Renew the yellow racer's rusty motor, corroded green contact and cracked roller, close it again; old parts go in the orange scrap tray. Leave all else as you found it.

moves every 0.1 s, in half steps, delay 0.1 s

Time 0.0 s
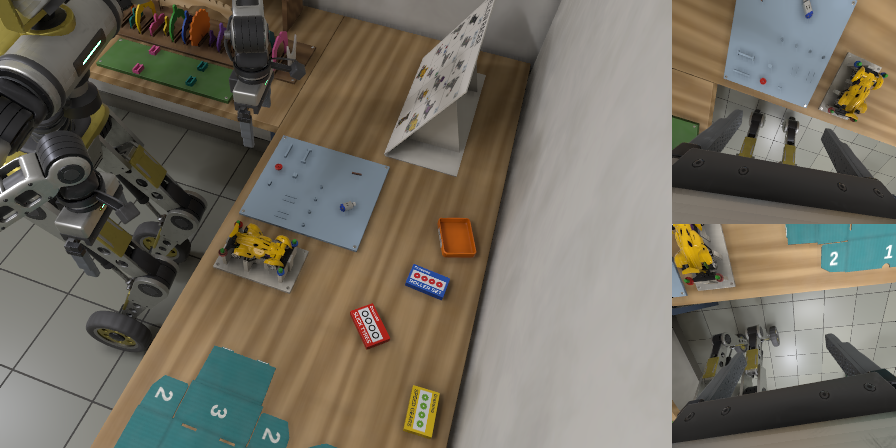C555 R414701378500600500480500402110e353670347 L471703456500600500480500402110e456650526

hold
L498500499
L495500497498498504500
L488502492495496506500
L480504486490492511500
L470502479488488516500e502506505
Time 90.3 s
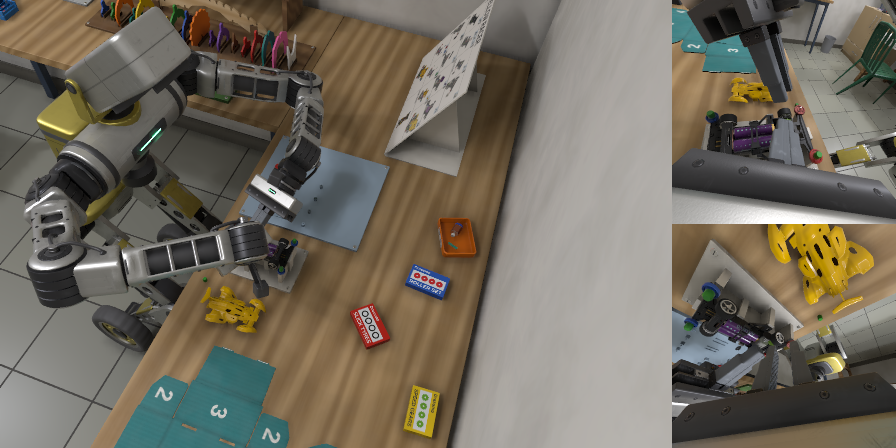C555 R467736400472577558417512445018e411692356 L466740408448551431421502561000e493731515

R568500521540534528500
R550506520528524520500
R531508515516514512500
R513506506
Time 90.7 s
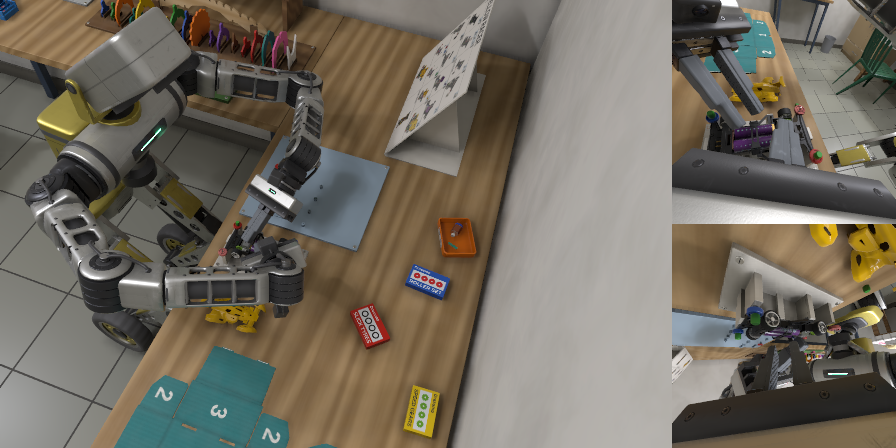C555 R478737405474556578407508464018e420702359 L466740408448551431421502561000e493731515

hold
hold
hold
R504516502500500500482 L498514499
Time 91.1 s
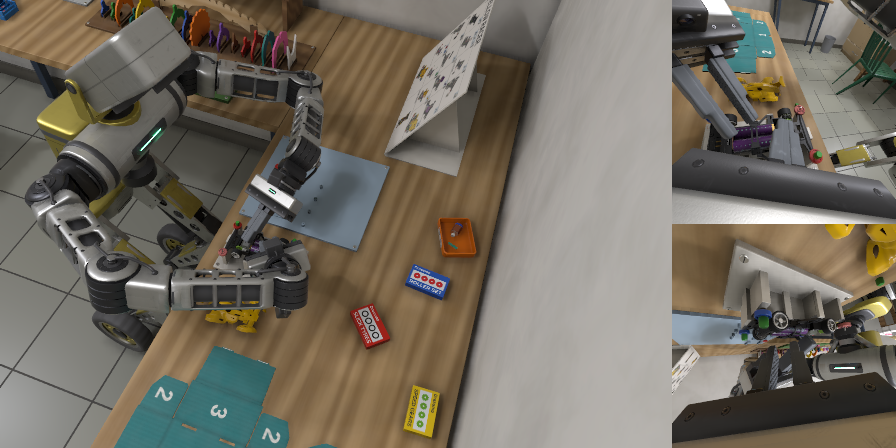C555 R478737405475556579407508464018e420702359 L466740408448551431421502561000e493731515

R506530507 L498496499
R502532505e504504502 L499478497509494500500
R499528502e500502500 L498466499509488500500
R498538499 L496476498513476502500
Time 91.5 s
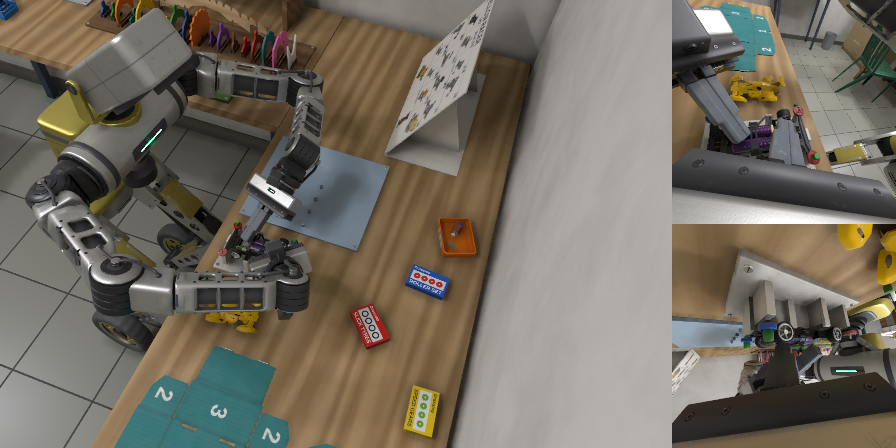C555 R479740406475556579407509465000e421703360 L465737408450554433419499559000e493726514

R496548498 L494492495520460505500
R496550498 L490500493527446508500e498424508
L488504492531438510500e492406494
L488504492532434511500e484402477
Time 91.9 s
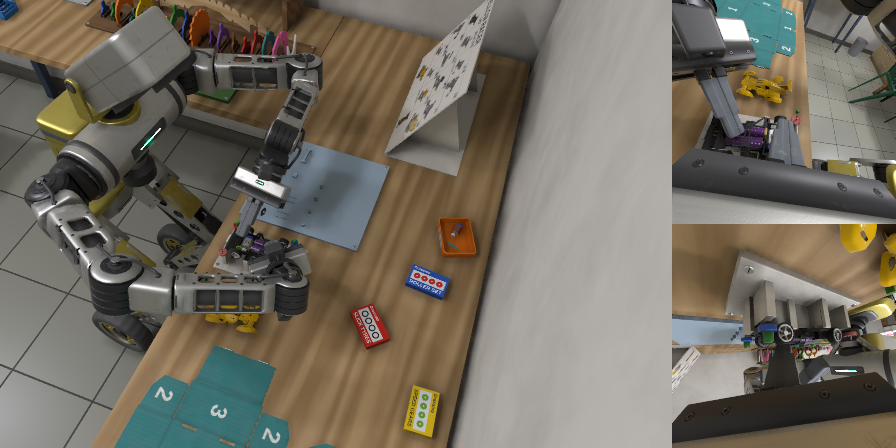C555 R479740406475553581407510465000e421704359 L463735407475566429403487522000e493710515

L488504492533432514500e477408460
L488504492533432514500e470416446
L488504492533432514500e462422435
L488504492534432512500e456432428
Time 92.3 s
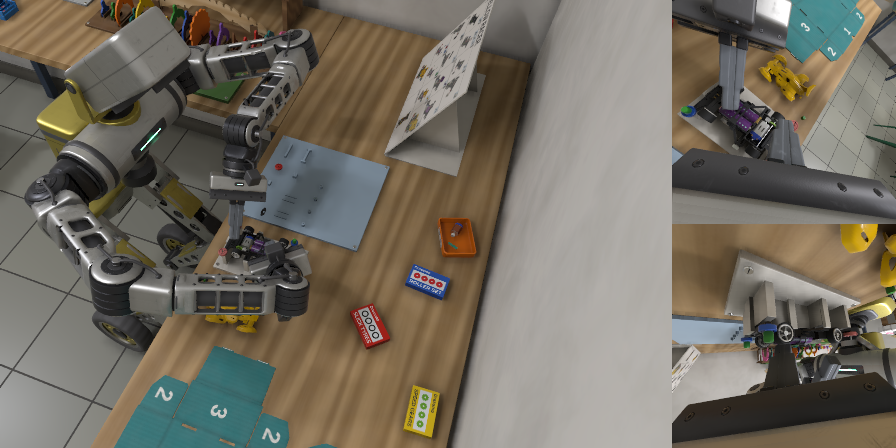C555 R479740406475553581407510465000e421704359 L460735406499580440405480475000e486690504

L488506492534432512500e450442423
L488506492532434511500e446454423
L488504492532434511500e446468423
L488506492531438510500e448482427
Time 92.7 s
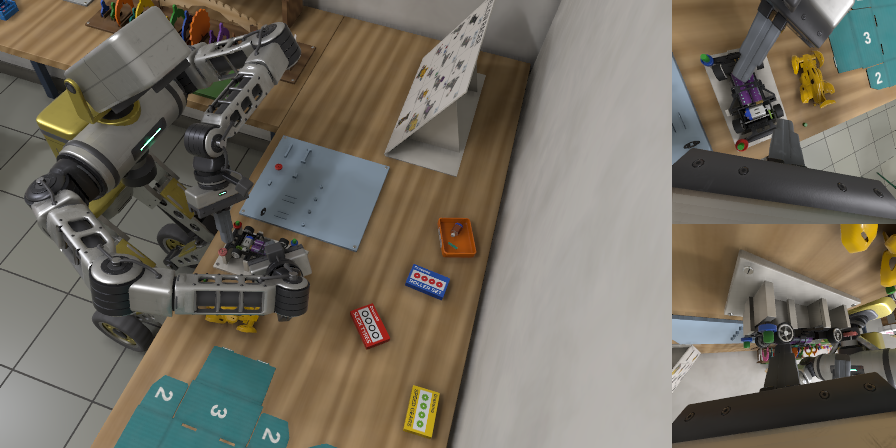C555 R479740406475553581407510465000e421704359 L457736404517593466433486427000e475680487

L490508493528444511500e453492436
L494514495521458508500
L495518496514474504500
L499514497505486503500
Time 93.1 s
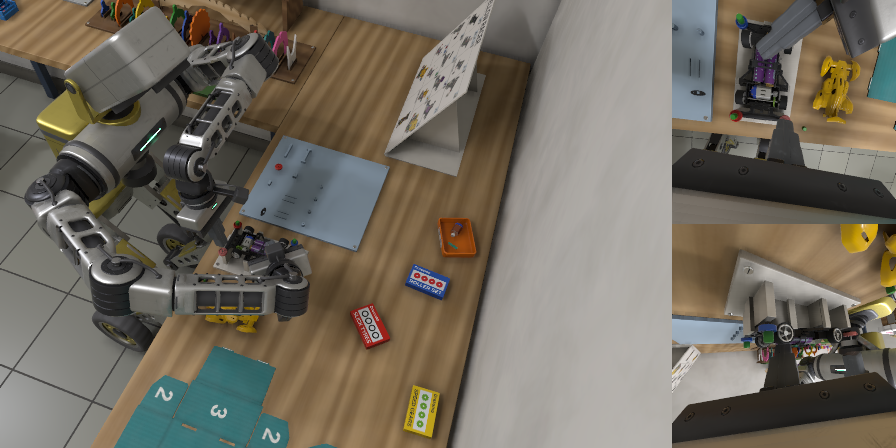C555 R479740406475553581407510465000e421704359 L454738403520598491465499406000e467680475

hold
L504502497
hold
hold
hold
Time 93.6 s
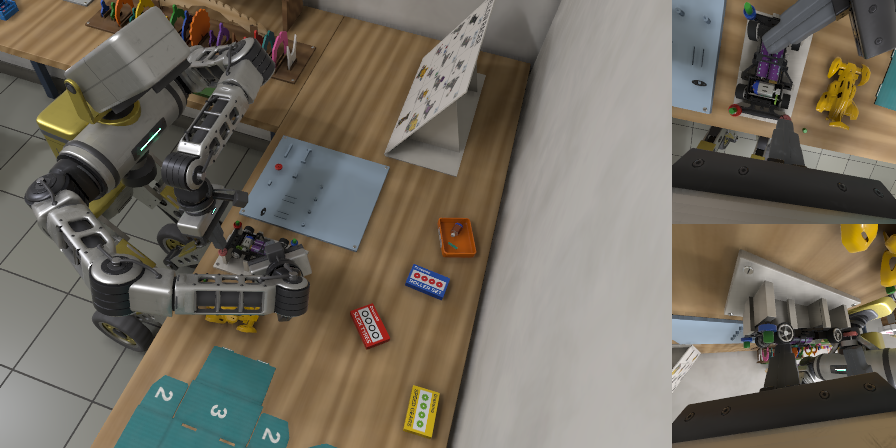C555 R479740406475553581407510465000e421704359 L454739403519598493469499405000e466680475

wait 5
L506504496
hold
hold
hold
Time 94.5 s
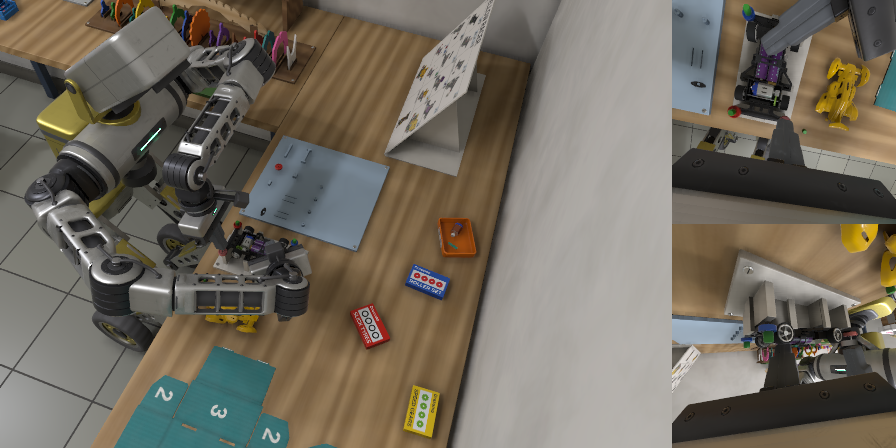C555 R479740406475553581407510465000e421704359 L454739403519598493469499405000e467680475

L503504499502500501527
hold
hold
hold
L502508496499500502500
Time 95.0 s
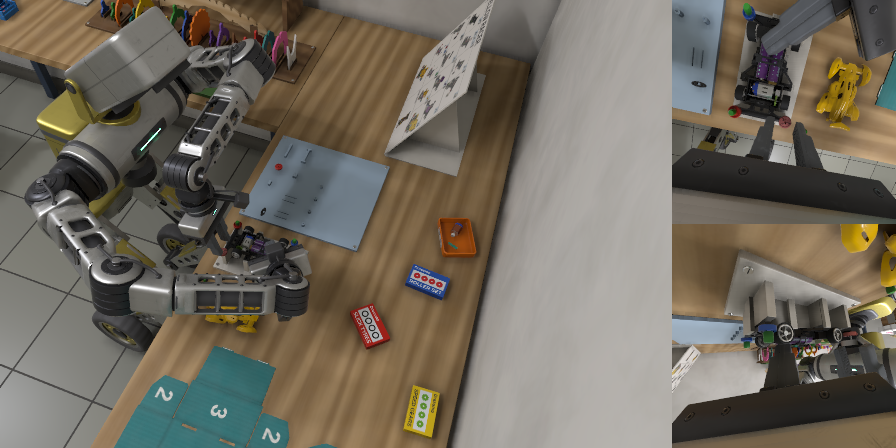C555 R479740406475553581407510465000e421704359 L454739403519598494469500405027e467681475

L501518494496498505500
L503524493493498506500
L504522495
L504516497499500502500
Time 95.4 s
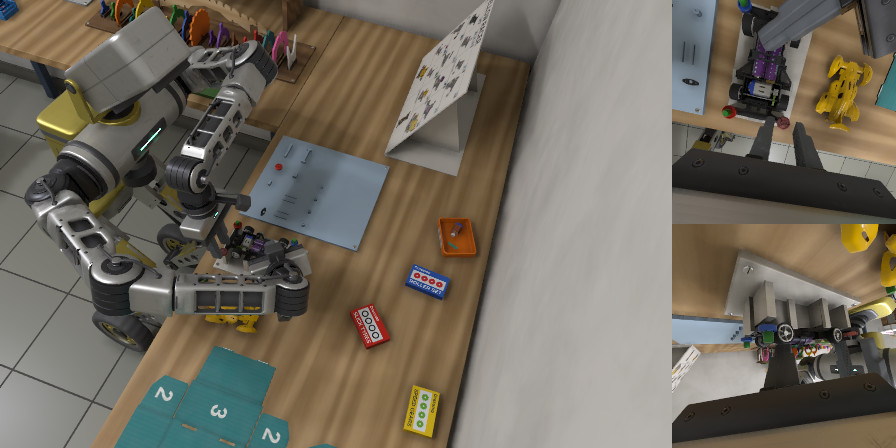C555 R479740406475553581407510465000e421704359 L454742402517598490470496405027e469682475

hold
hold
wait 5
R496540498 L503504499499500502473
R496532498 L504504500
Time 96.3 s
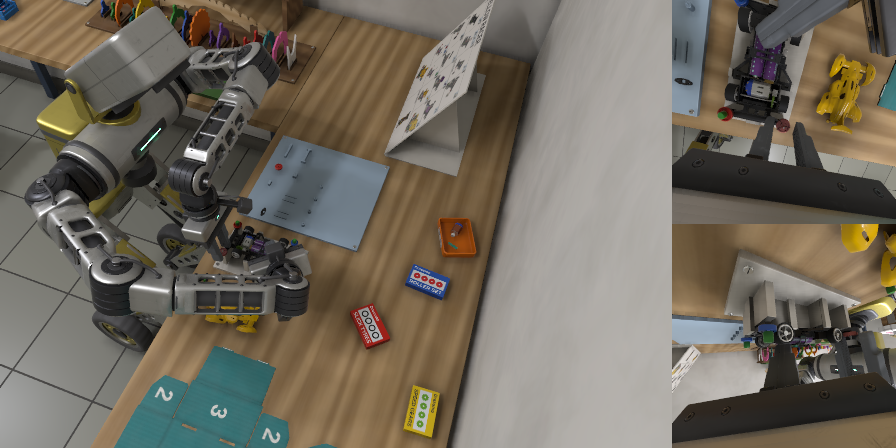C555 R479740406475553581407509465000e421704359 L454744402516598490470495405018e469683476

R498524499
R498518499
R496516498 L502502501
L501502503503500499500
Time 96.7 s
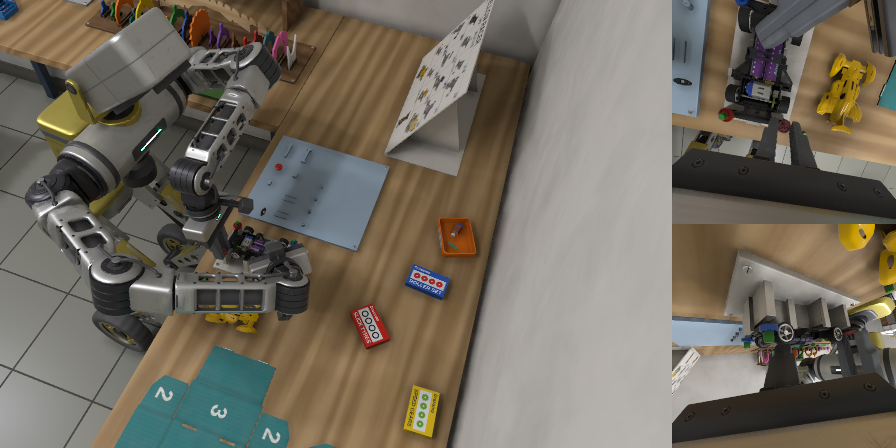C555 R479740406475555580407508465000e421703360 L454744402515598490470495405017e469683476

L500504504
L500504504
R496518498 L500506504504500497500
R496520498 L501508503506502496500
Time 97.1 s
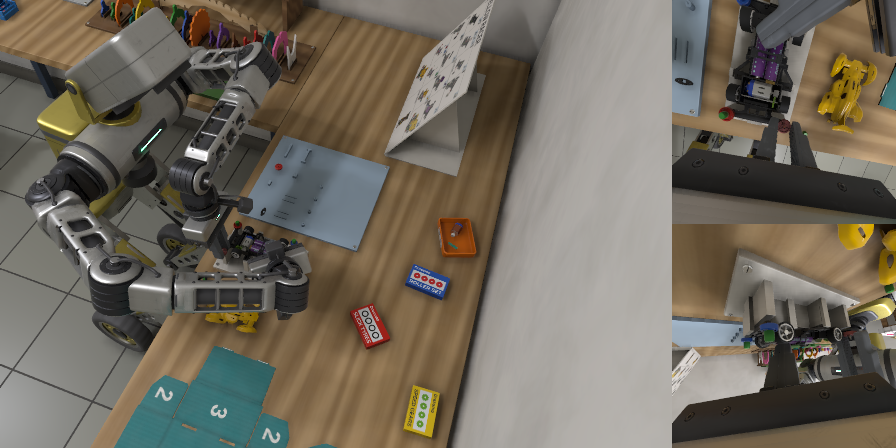C555 R479740406475555580407509465000e421703359 L454744403516598490469495405017e469683476

R497524496 L501510503
R497528496 L502512501505502498500
R497532496
R499536497
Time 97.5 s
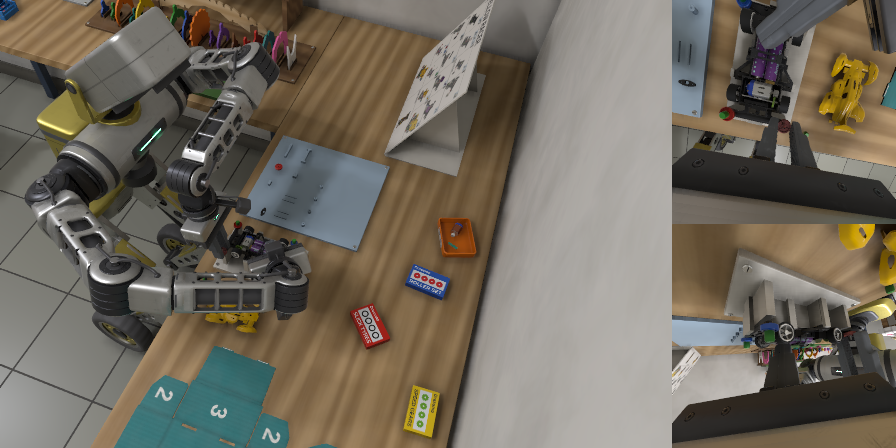C555 R479740406475555580407509465000e421703359 L454744403519598493468499405017e468683474

hold
hold
hold
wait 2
R499528497 L503510499501500503500
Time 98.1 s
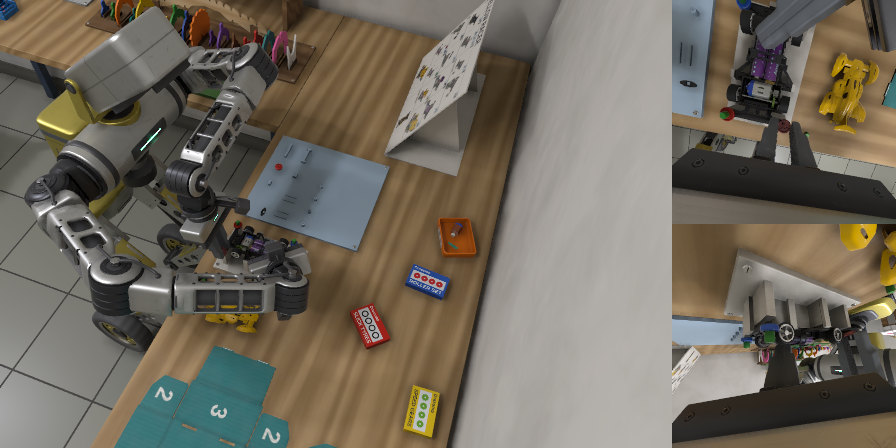C555 R479740406475554580407509465000e421704359 L454744403519598492468499405017e468683474

R499520497 L502506501498498504500
R501516498 L502506501498498504500
R500516500 L503506504
R502516501
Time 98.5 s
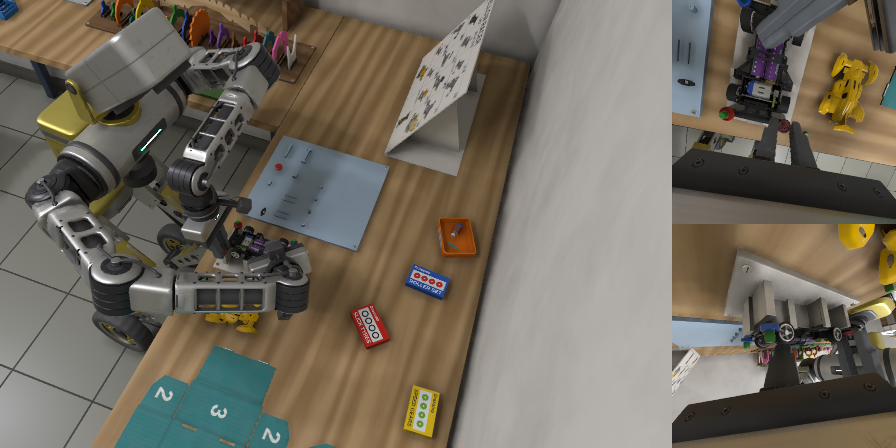C555 R479740406475555580407508465000e421703360 L454744403517598491469497405017e469683476

R501518503 L503506504
R501514503 L504506502
R498518499 L502506501504502497500
R499520497
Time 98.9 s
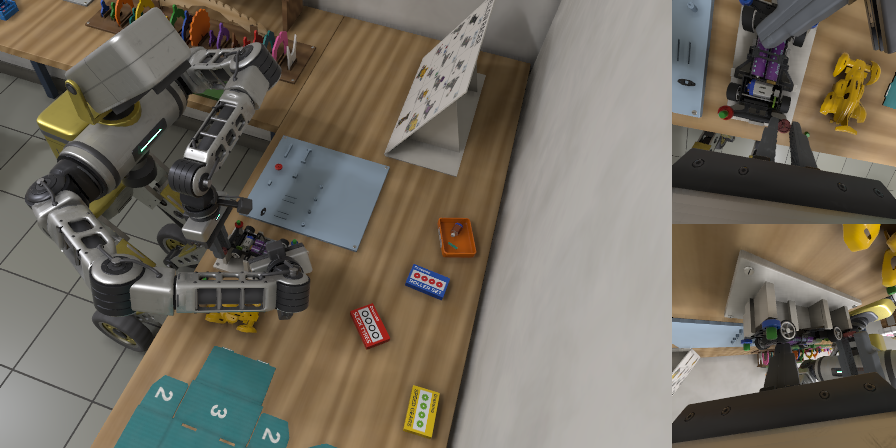C555 R479741406475555579407509465000e421704359 L454745403517598492468498405017e469683475

R497524496 L503506499504502497500
R497528496 L501506498
R497530496
L501504498
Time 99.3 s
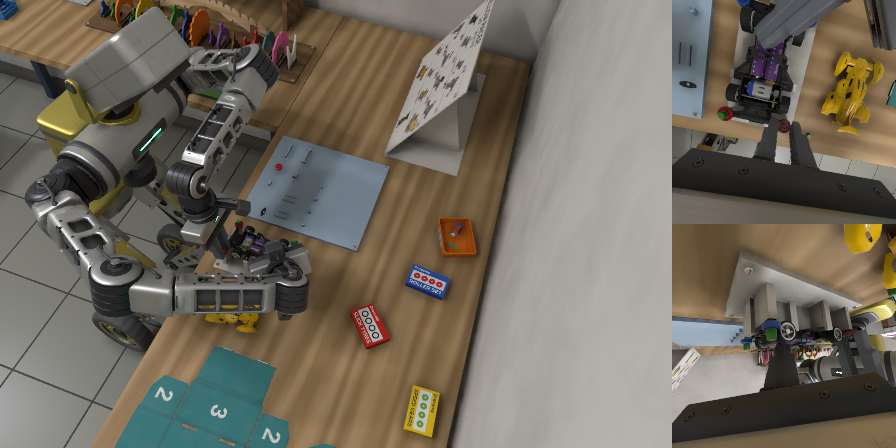C555 R479741406475554580407510465000e421704359 L454745403519598493468500405017e468683474

hold
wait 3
L501494498
L501482498
L501472498
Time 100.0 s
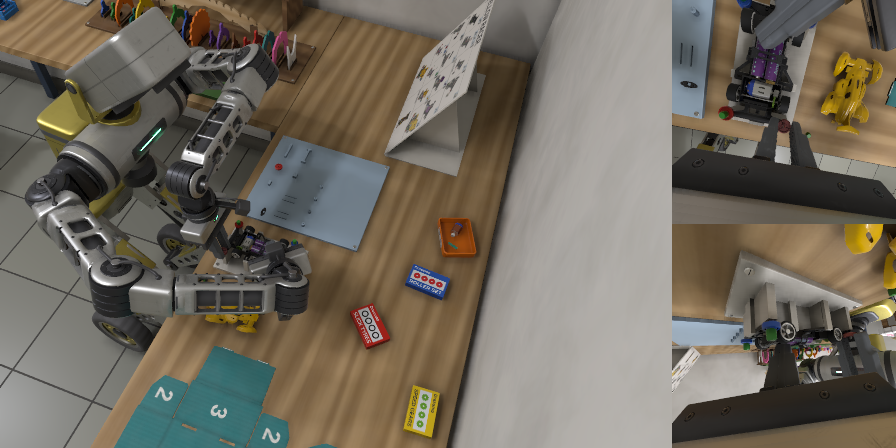C555 R479741406475554580407510465000e421704359 L454742403519598493467500405017e468683474

L502472496e491484505
L504482497
hold
L501502498
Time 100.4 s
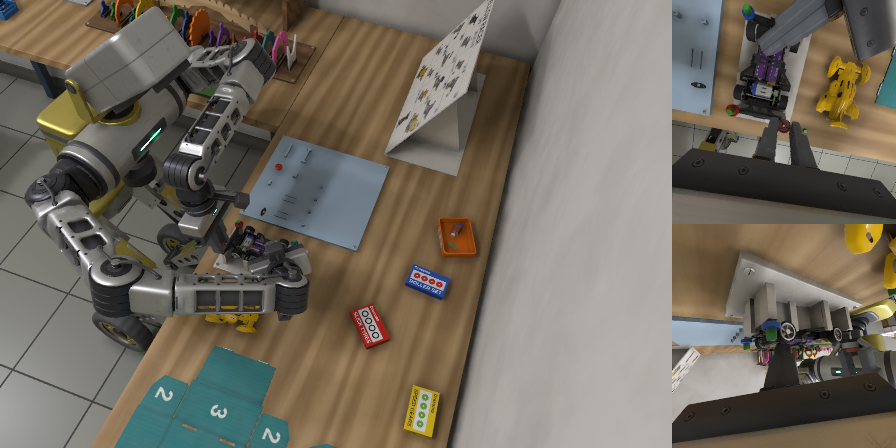C555 R479741406475554580407510465000e421704359 L454739403519598493467500405017e467680475

hold
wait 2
L527502513500500496500
L556502527498500490500
L580502538495500487500
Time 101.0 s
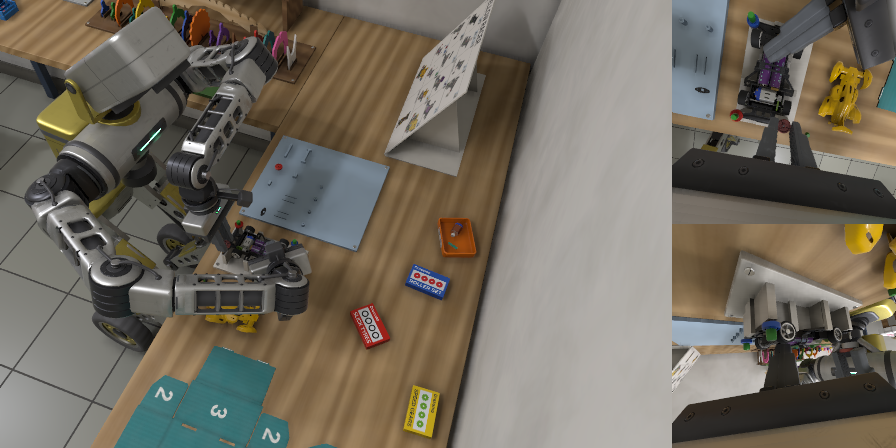C555 R479741406475554580407510465000e421704359 L462739407524597492467500405017e469680479

L592502544494500484500
L599502547494500484500e529492565
L599502547495500482500
L599500547495500482500
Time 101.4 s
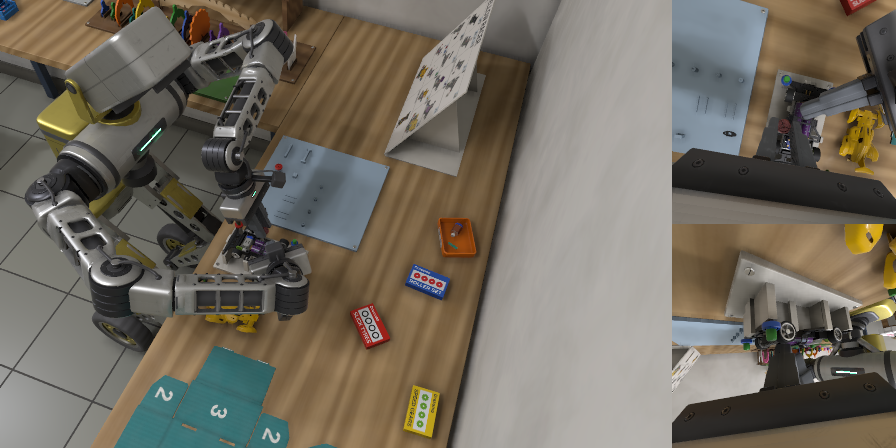C555 R479741406475554580407510465000e421704359 L484739418536592487467500406017e476679493

L599502547495500482500
L599502547495500482500
L600502545493500481500e516504561
L603502540493498481500e513506553
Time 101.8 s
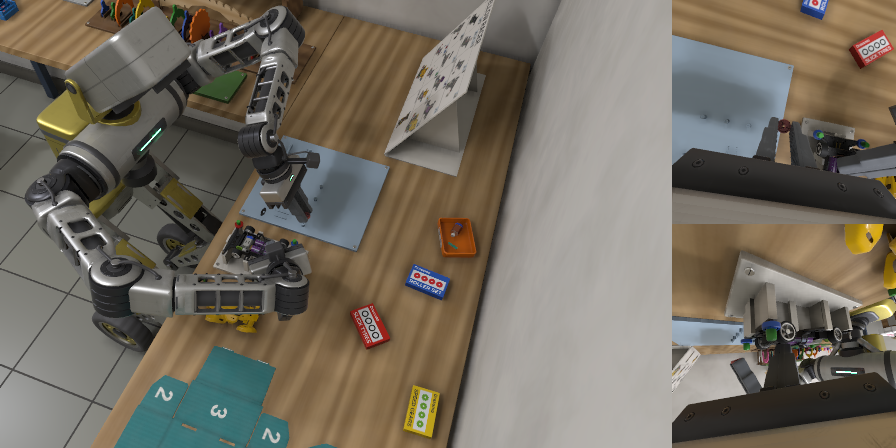C555 R479741406475554580407510465000e421704359 L503739427547587483467500406017e481680507

L604502532495498482500e512514541
L607502517495500482500e513520524
L608502505493500481500e513522510
L610502497493500481500e513524500
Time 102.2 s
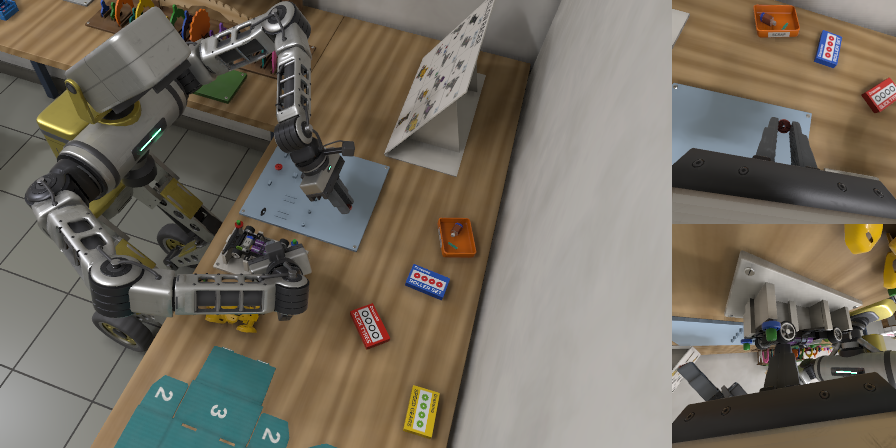C555 R479741406476554580407510465000e421704359 L529739431560578479468500405017e484684513

L610502492493500481500e514528489
L611502491493500481500e513530482
L611502491493500481500e513532477
L611502491493500481500e513536473
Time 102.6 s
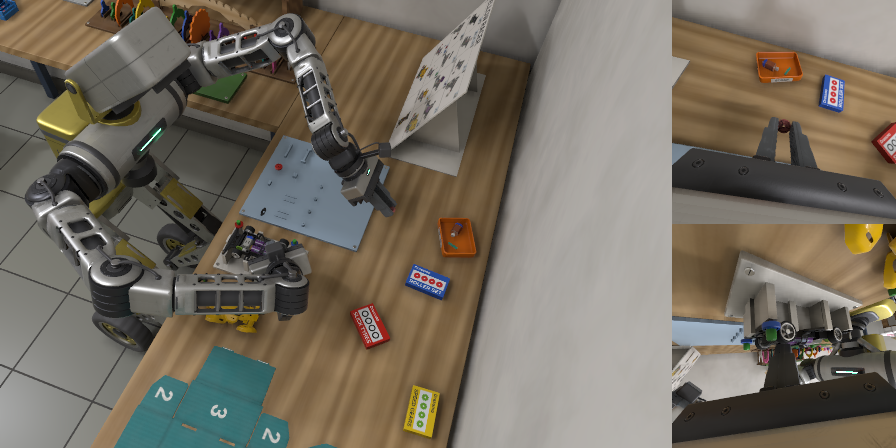C555 R479741406476554580407510465000e421704359 L551739430568569476468500405017e487691509

L610502488493500481500e512540466
L608502487493500481500e510544456
L603502489495500482500e506550450
L578510490495500487500e503546457
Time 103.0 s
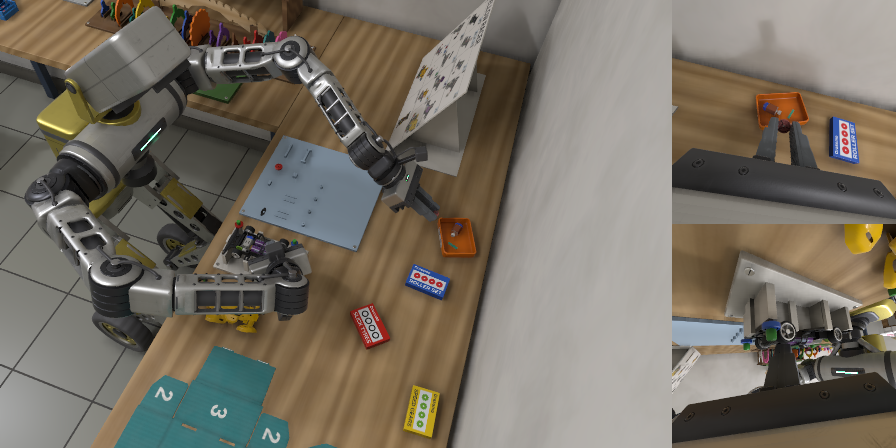C555 R479741406476554580407510465000e421704359 L577739428578557474468500405017e489701500

L548518492495500491500e501534470
L523514493
L509508495
hold
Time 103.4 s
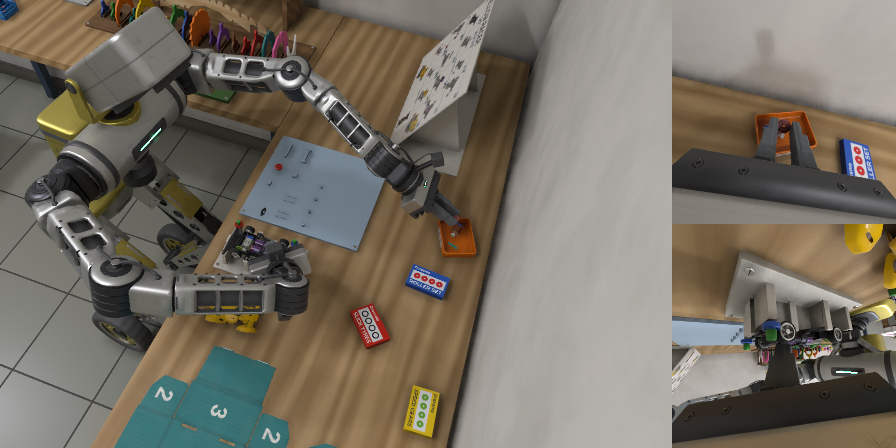C555 R479741406475554580407510465000e421704359 L581741428580554473468500405017e489706496

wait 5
L501504498
hold
hold
R497512496 L500526500
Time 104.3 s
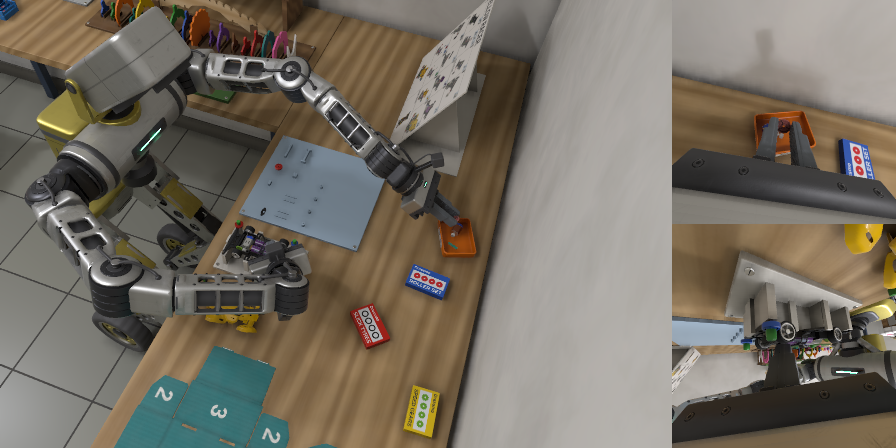C555 R479741406475554580407510465000e421704359 L581741427579554473468500405017e489706496

R495494496492500503500 L498548499
R490480493487500498500 L501548498
R478470490481498493500e474454494 L500530500
R455482483466498488500 L498518499
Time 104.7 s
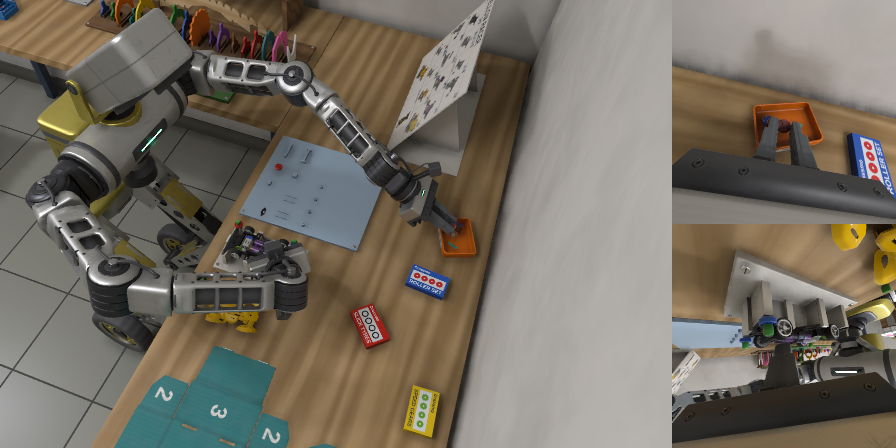C555 R477738405476559577407508464000e418699358 L581750427579554473468500405017e490709496

R433498473450500480500 L500508500
R421504467439500475500
R416506467436498476500
R418510468435498478500e410442499
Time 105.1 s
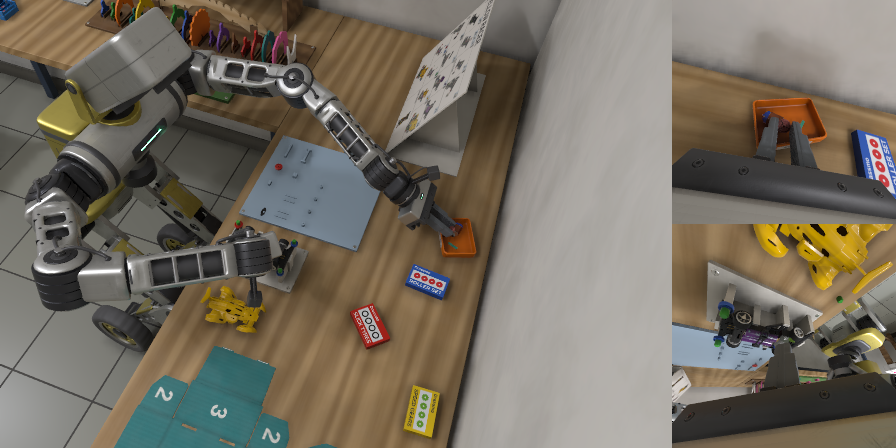C555 R462737399487587547408507461000e398685353 L581751427579554473468500405017e490710496

R422518469433498477500e421458503 L500500500
R436536476435500478500e450476503
R455552483441500481500e484486506
R474552490458500487500e509498504
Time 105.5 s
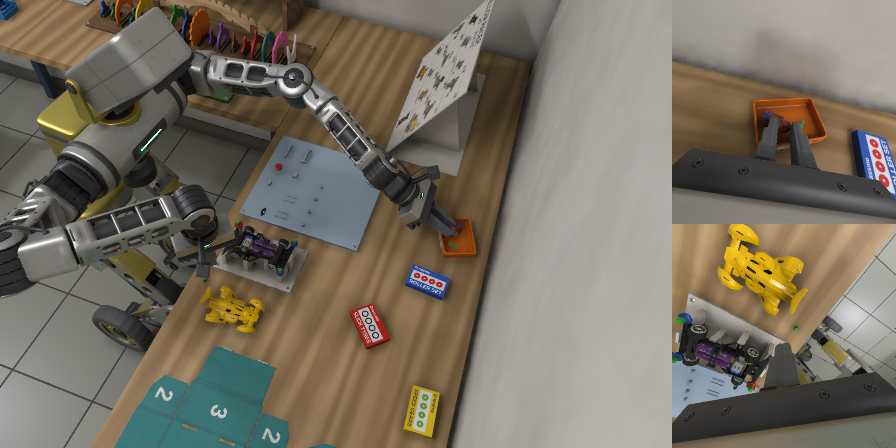C555 R446745393505600494409502458000e386678354 L581751427579554473468500405017e490710496

R486544496475500492500e519502502
R496528498488500497500
hold
hold
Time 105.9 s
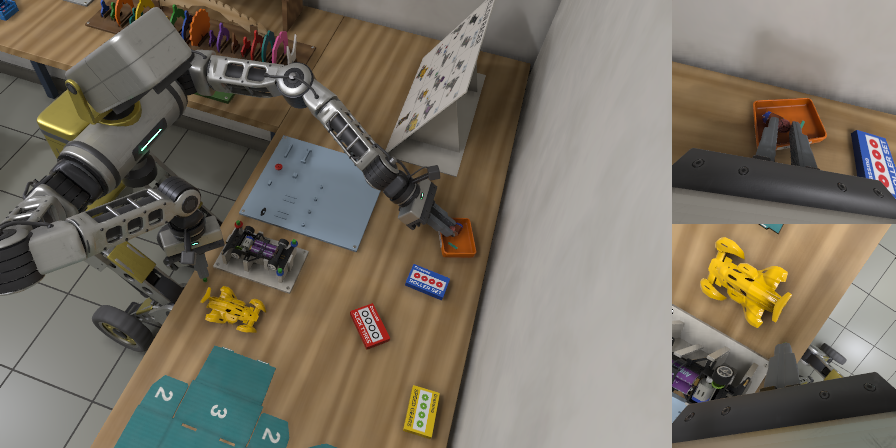C555 R445751392509598482409500458000e389678355 L581751427579554473468500405017e490710496

hold
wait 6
R497500501
L499498502
R499498502
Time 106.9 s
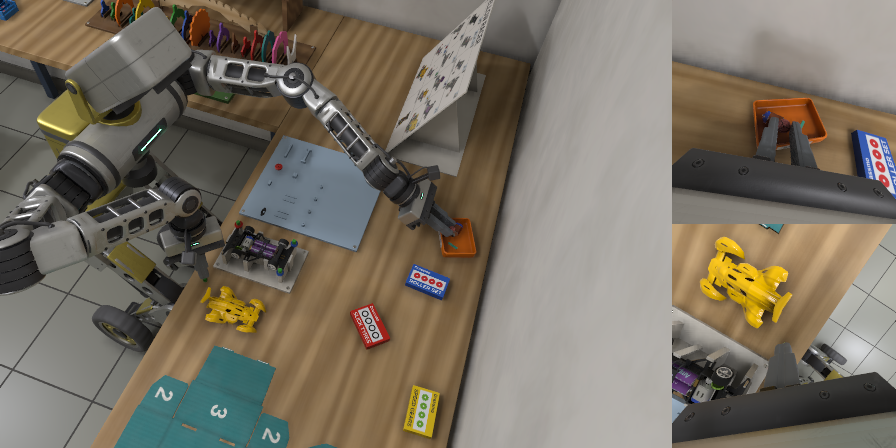C555 R444751393508598482409500458000e389678355 L581751427579555473468500405017e490710496

hold
R500500500 L499500502
hold
R500500500500500500517
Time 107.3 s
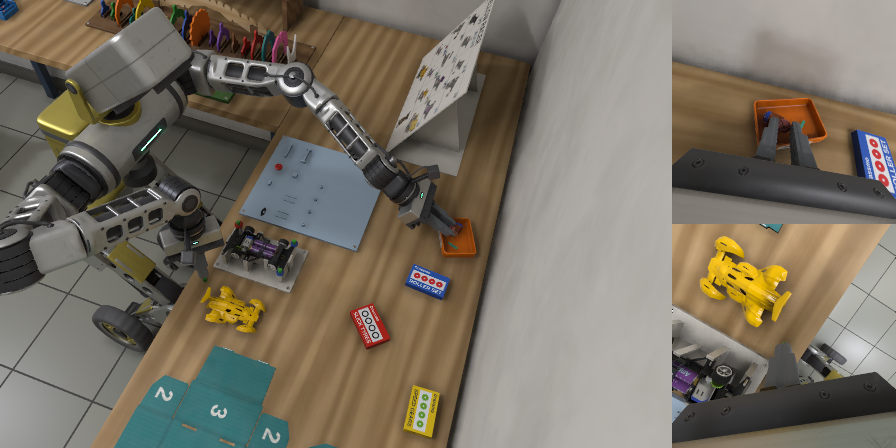C555 R444751393508598482409500458000e389678355 L580751428579554473468500405017e490709496

hold
hold
hold
R500504500
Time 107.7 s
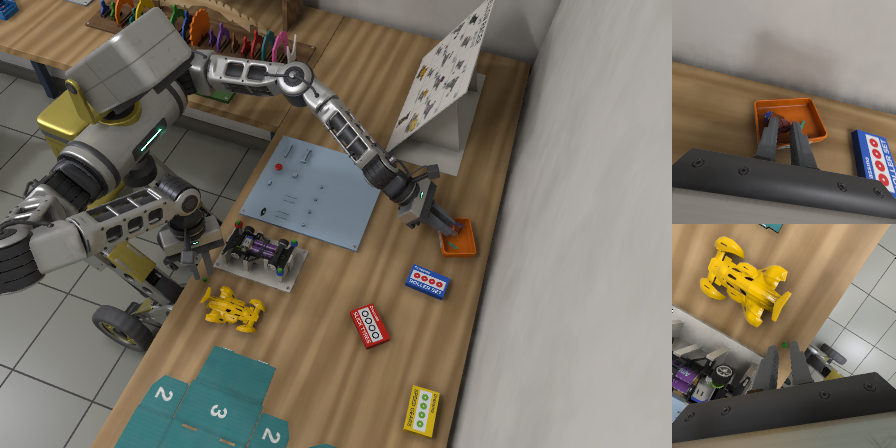C555 R444751393508598482409500458017e389678355 L580751428579554473468500405017e490709496

R500516500
R500528500
R500528500497502501500
R500520500
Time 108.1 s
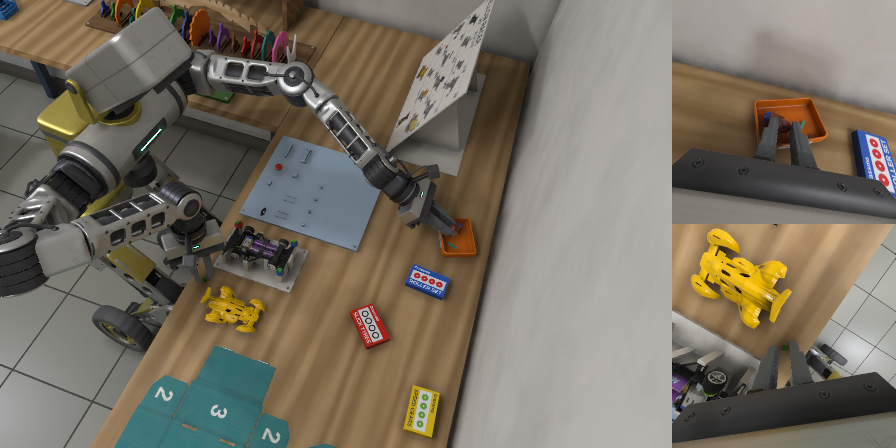C555 R444756393508598482409500459017e391679355 L580751428579555473468500405017e490709496

R500510500500500500500
R500504500
hold
hold
R500500500500500500483 L500500500500500500510
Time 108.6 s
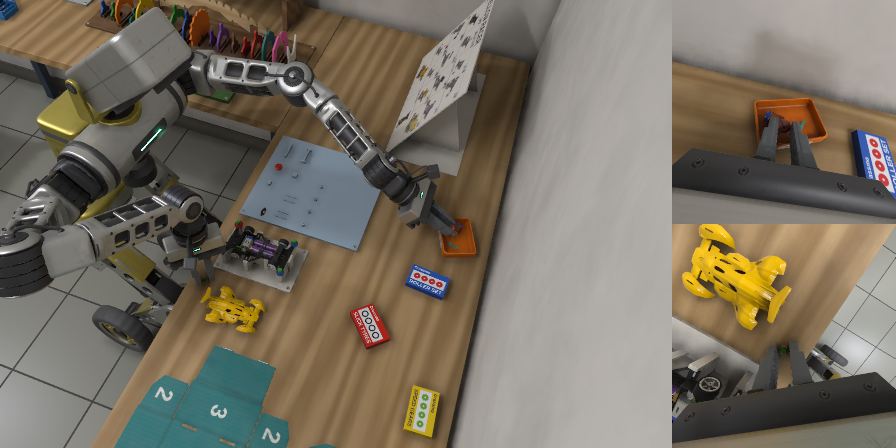C555 R444757393508598482409500459017e392680354 L580751428579554473468500405017e490709496

L500500500500500500509
hold
hold
hold
